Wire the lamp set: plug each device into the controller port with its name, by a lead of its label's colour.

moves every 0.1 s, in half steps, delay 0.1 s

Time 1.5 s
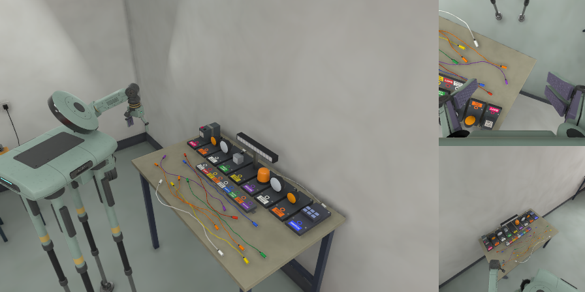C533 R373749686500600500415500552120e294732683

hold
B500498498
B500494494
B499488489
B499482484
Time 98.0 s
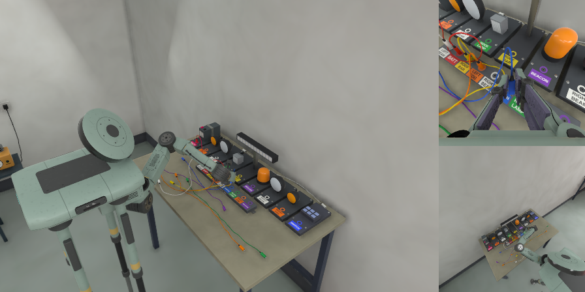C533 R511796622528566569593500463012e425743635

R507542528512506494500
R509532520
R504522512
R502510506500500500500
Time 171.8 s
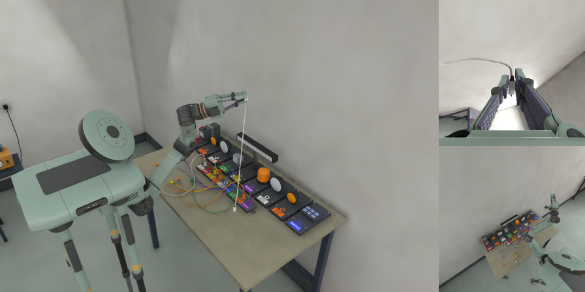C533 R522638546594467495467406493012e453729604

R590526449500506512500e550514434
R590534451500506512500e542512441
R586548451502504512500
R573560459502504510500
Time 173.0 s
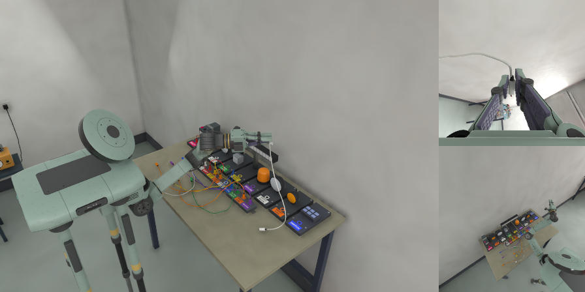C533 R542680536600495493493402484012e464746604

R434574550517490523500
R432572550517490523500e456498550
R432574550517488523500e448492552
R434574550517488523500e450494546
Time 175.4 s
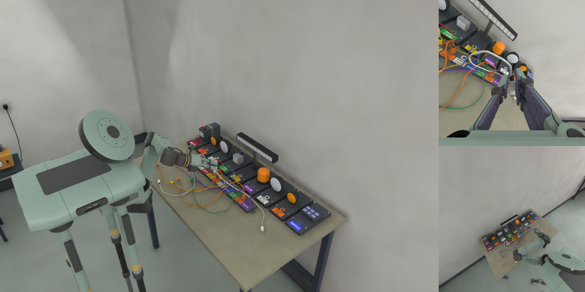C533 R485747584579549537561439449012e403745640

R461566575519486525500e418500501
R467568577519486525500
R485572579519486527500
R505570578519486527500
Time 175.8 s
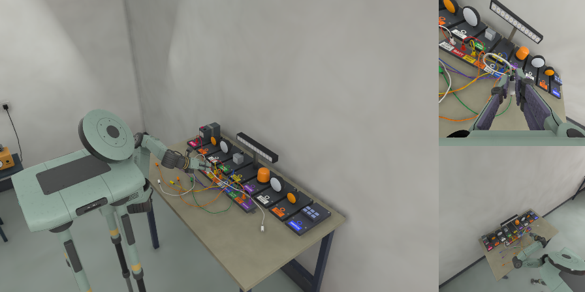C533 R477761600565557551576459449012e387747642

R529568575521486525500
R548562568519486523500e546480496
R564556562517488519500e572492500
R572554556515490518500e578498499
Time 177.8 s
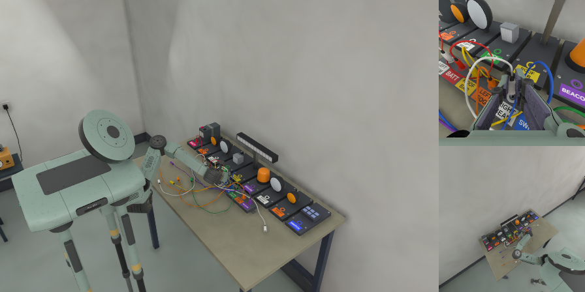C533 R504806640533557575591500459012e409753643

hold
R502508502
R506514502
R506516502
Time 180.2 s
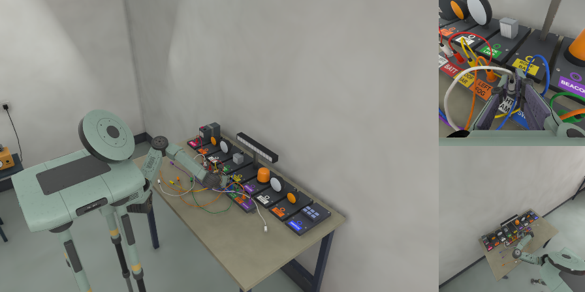C533 R503809636534556576591500459012e412755643

R500514500
R500518502
R500522502
R500526502
R500522502
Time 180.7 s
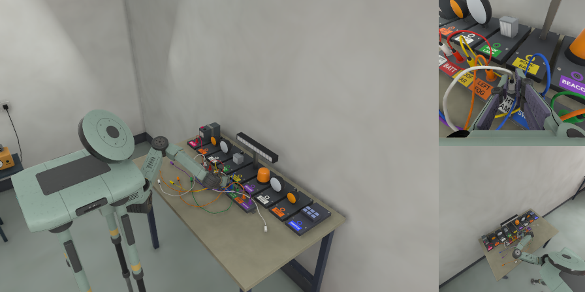C533 R503810636534556576591500459012e412755643

hold
hold
hold
R500514502
R500508502
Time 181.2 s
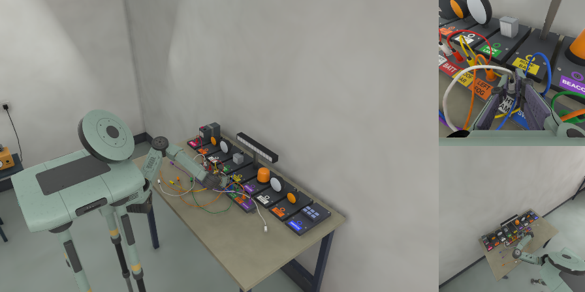C533 R503810636534556576591500459012e412756643

R500502502
R500498502
R500496500
hold
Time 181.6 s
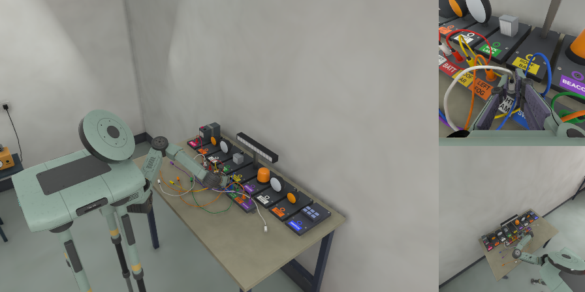C533 R503810637534557575591500459012e411756643

hold
R500500500
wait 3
R500500500500500500512
hold
hold
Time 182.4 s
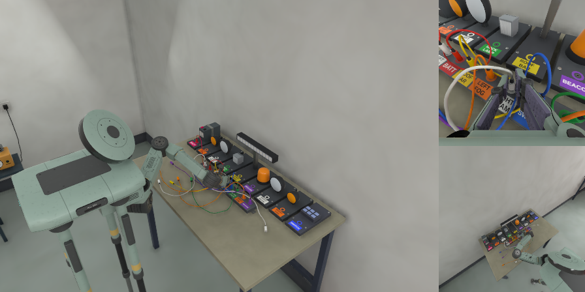C533 R503810637533557575591500459013e412755643

hold
hold
hold
R494488488
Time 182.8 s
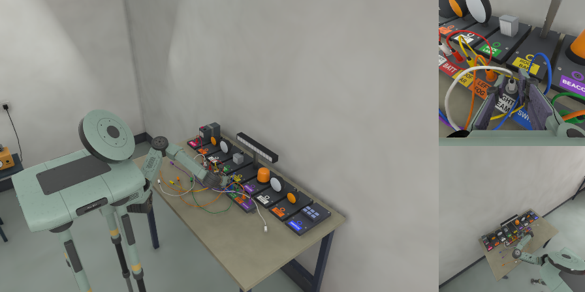C533 R503810637533557575591500459024e412755643

R489474474
R485456465498498500500
R482444457494498502500
R488432450488494506500
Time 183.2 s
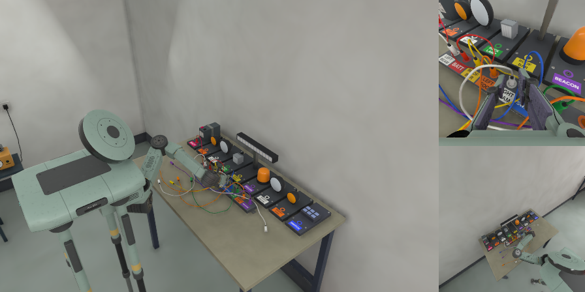C533 R501805632533558575591500459024e412753642

R498426444480492509500
R520440431476490511500
R539460423474490511500
R557476414474490509500
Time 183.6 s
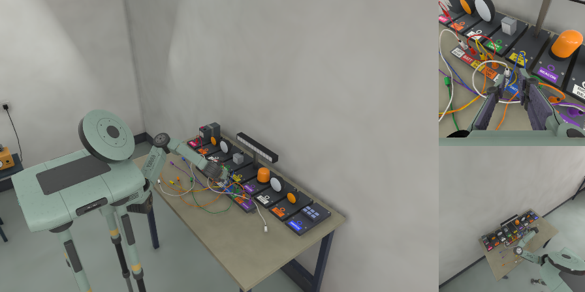C533 R501790620526569568593500464024e418747639

R561488416474490509500
R563494418474490509500e584488449
R565498420474490507500e574480443
R565498420474490505500e572492443
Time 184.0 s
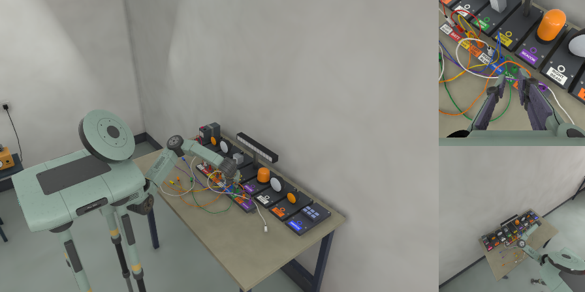C533 R515787599514584553596501472024e438745629

R567500418472490505500
R565504420472492505500
R563504422474492505500
R563510422474492503500
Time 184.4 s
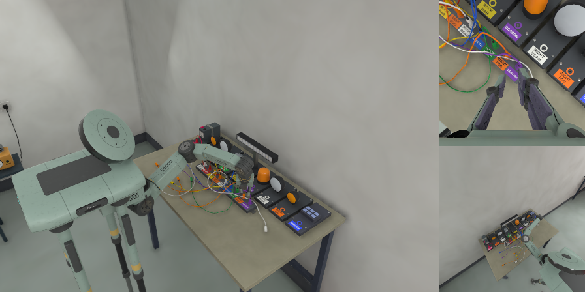C533 R528787583507592537598501479024e454746616

R565520420474490503500
R563532424474490503500
R560544428472492501500
R550554440474492501500
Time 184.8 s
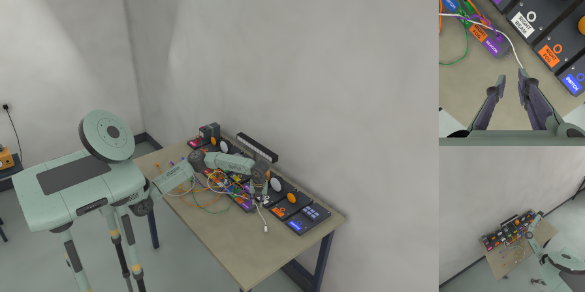C533 R543792564501599517599501487024e467752602

R542562451476492501500
R531558465484494499500
R519550477490496498500
R512536486
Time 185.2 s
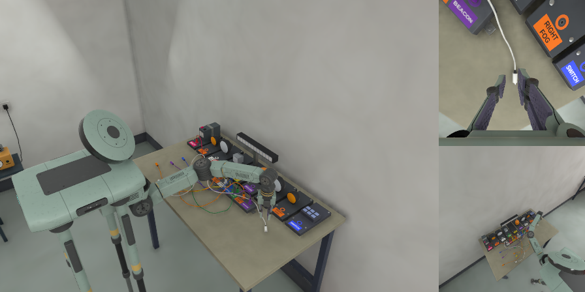C533 R551804554500600502600501492024e474761595

R508524492
hold
R502504500
hold
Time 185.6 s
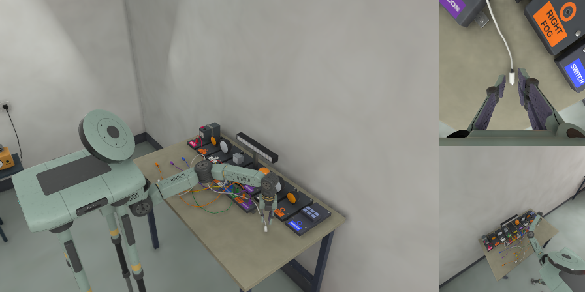C533 R553808552500600500600500492024e475764595

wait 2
R500508500
R500520502
R500532502
R500536502
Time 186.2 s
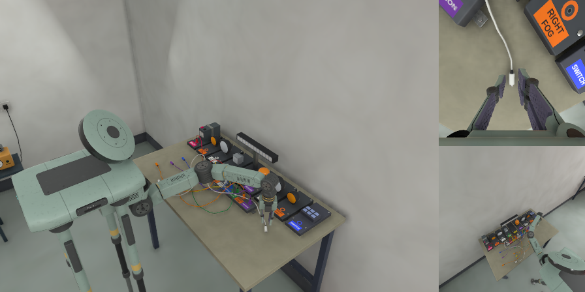C533 R553810552500600500600500492024e475765595

R500534502
R500528502
R502518500
R500510500
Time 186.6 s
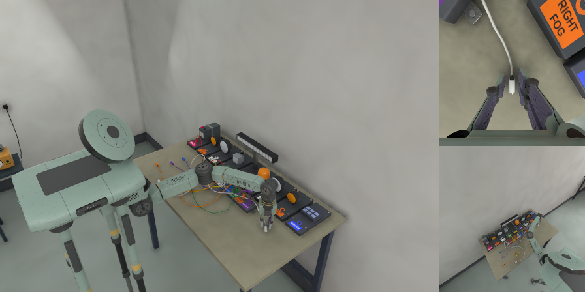C533 R553818552500600500600500492024e475768596

R500504500
R500502500
R500500500498500500476
hold
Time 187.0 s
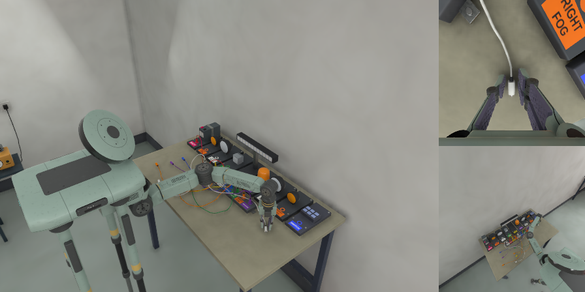C533 R553819553500600500600500492024e475769597

R500500500500500500500
hold
hold
hold
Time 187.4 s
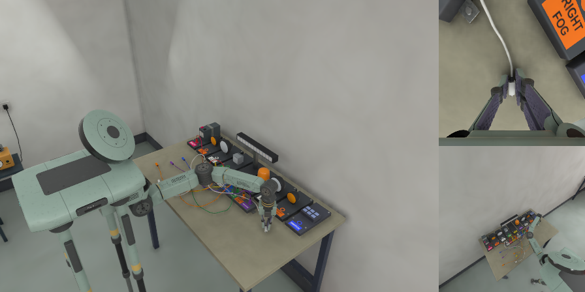C533 R553819552500600500600500492013e475769597

hold
hold
hold
hold
R500482504
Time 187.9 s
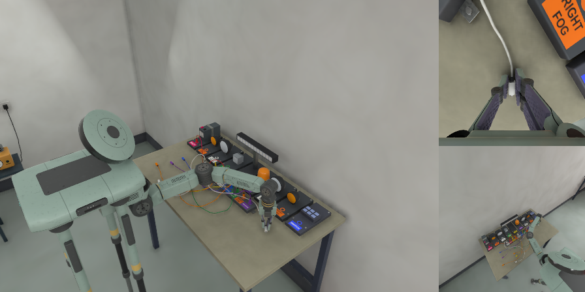C533 R553819552500600500600500492012e475769597

R500464510502502500500
R500452514508510500500
R500448512514520498500
R503444516518526497500e498468486
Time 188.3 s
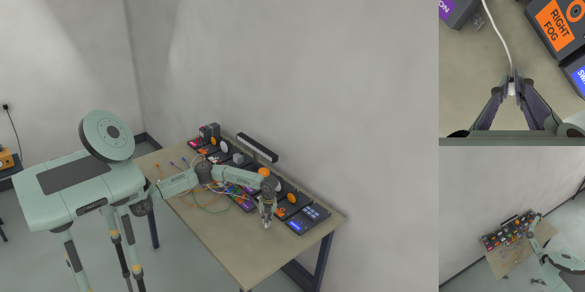C533 R553814554500600501600500491012e475766596

R503444522518528495500e500472490
R503446526520530495500e492466496
R501448530520532493500
R501450536520530493500
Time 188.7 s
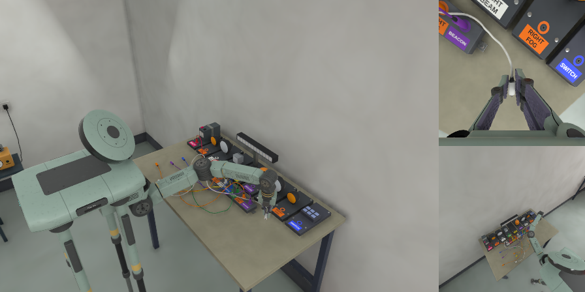C533 R554802558504599513596500471012e474758594

R501456540518530491500
R502460544518530489500
R500462548518530489500
R500468552518530489500
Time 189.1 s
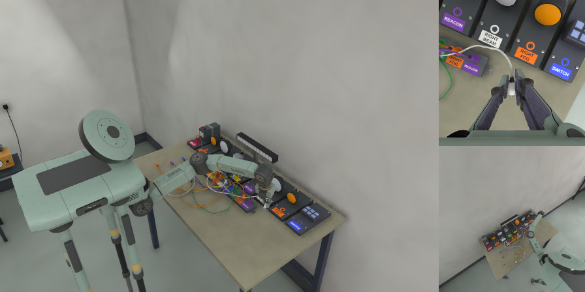C533 R554791567517595526585500447012e469751599

R500474552516530487500
R500478554516530485500
R500480556514530486500
R502486558514532486500
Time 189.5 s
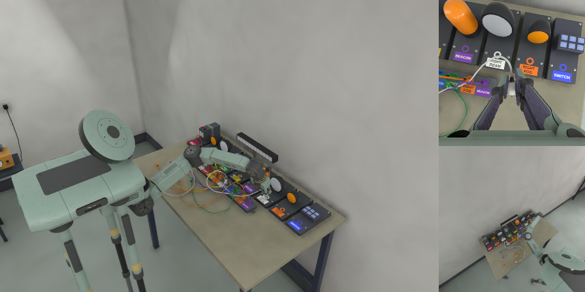C533 R554784579532589533571500429012e461747609

R502490560511530484500
R504498558509530484500
R508508556509530484500
R514520552509530482500
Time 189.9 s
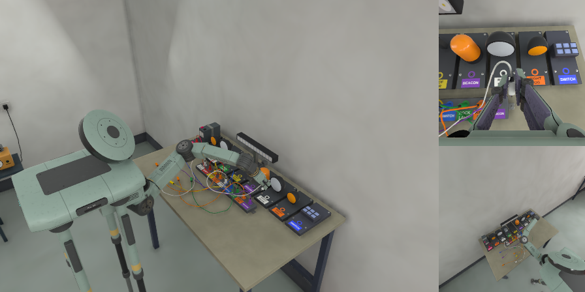C533 R554782591550581531552500415012e449748622

R516532547509530482500
R517542537507530480500
R521550527505532480500
R521550515505530482500
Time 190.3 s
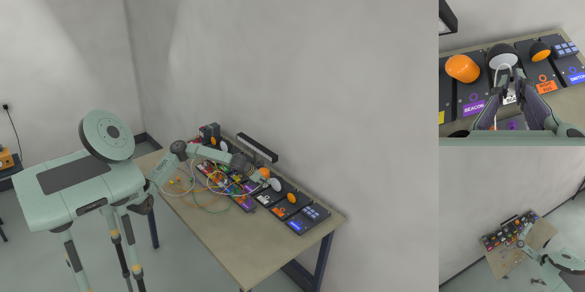C533 R557787601565572524534500406012e439757633

R518550509503526482500
R516548505502520486500
R516546503502512492500
R514536500500506496500
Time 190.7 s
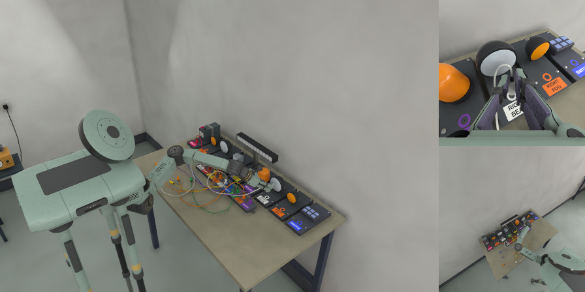C533 R562800604578561510512500401012e433769639

R508524500
R504510500500500500500
R502502500
hold
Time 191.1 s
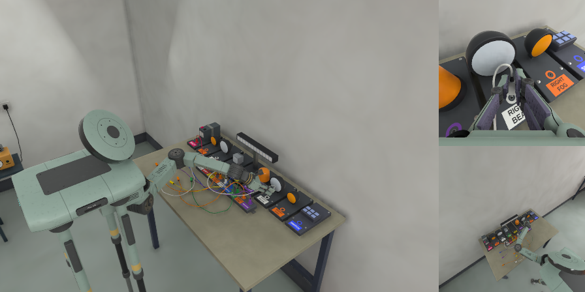C533 R564805604580560508510500400012e434773639

hold
hold
R500508500
R502516500
R502516500
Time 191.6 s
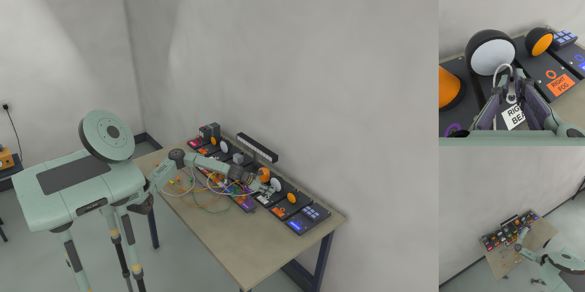C533 R564806604580560508510500400012e434774639

R500514500
R498512500
R498510500
R496508500
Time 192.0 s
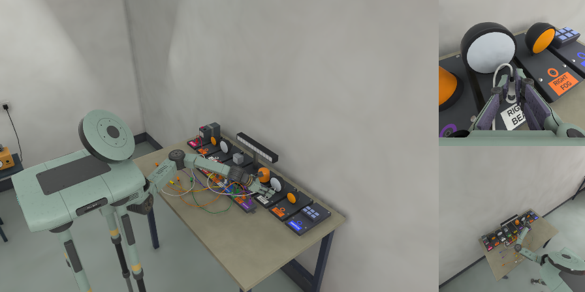C533 R564809604580560508510500400012e434775639

R494508500
R490508500
R486508498
R482508499
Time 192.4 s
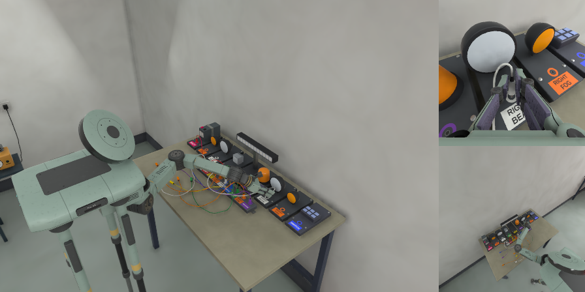C533 R564809604581558508510500400012e434776639

R480508499
R480510501
R484510501
R488512500
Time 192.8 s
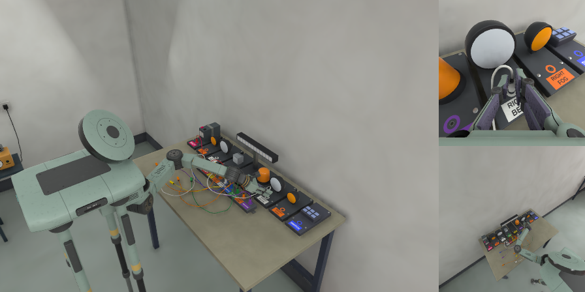C533 R560808604581558508510500400013e431776641

hold
hold
hold
hold
